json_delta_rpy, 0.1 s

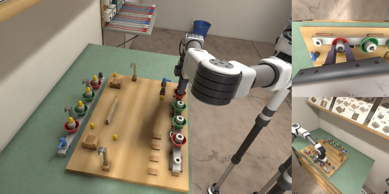R 539 -128 97, 1 0 -100, -24 97 0, 25. Base. Camera 638 628 652, 5 -77 -64, -99 -14 9

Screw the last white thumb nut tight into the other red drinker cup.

{"arm": {"position": {"x": 0.0, "y": 0.4, "z": -0.1}, "rotation": {"roll": -0.1, "pitch": 0.0, "yaw": -12.0}, "grip": 0.15}}
